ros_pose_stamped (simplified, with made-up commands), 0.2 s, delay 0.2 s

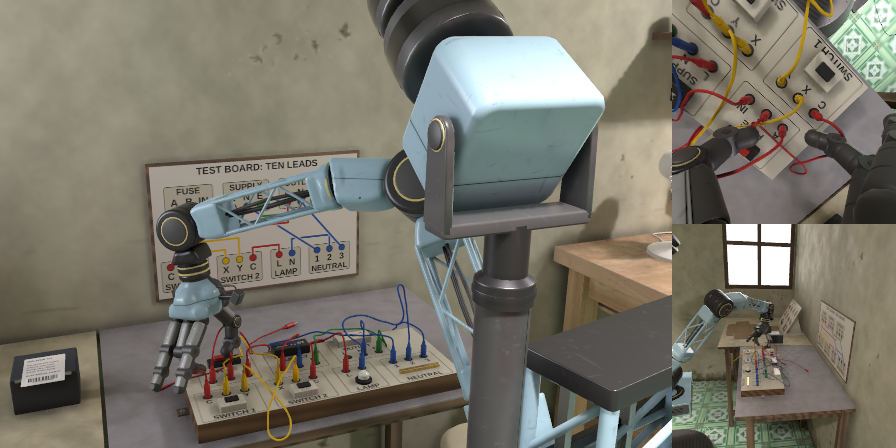R 653 230 904, -15 -9 -98, -48 88 -1, 56, tips 0 -43 161, 30 124 157, 0 36 164, -30 123 158. Camera -469 645 1519, 82 -51 -27, -53 -85 0
pose: {position: {x: 0.6533, y: 0.2298, z: 0.9039}, orientation: {x: 0.247, y: -0.965, z: 0.025, w: 0.084}}
gripper: {position: 0.0562}
thumb: {thumb_x: 0.0000, thumb_y: -0.0431, thumb_z: 0.1612}
index: {index_x: 0.0303, index_y: 0.1243, index_z: 0.1570}
middle: {middle_x: 0.0000, middle_y: 0.0365, middle_z: 0.1641}
ring: {ring_x: -0.0303, ring_y: 0.1233, ring_z: 0.1583}

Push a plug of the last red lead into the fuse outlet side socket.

pose: {position: {x: 0.6409, y: 0.2201, z: 0.9359}, orientation: {x: 0.245, y: -0.966, z: 0.025, w: 0.084}}
gripper: {position: 0.0488}
thumb: {thumb_x: 0.0000, thumb_y: -0.0351, thumb_z: 0.1599}
index: {index_x: 0.0303, index_y: 0.1244, index_z: 0.1569}
middle: {middle_x: 0.0000, middle_y: 0.0335, middle_z: 0.1604}
ring: {ring_x: -0.0303, ring_y: 0.1244, ring_z: 0.1575}
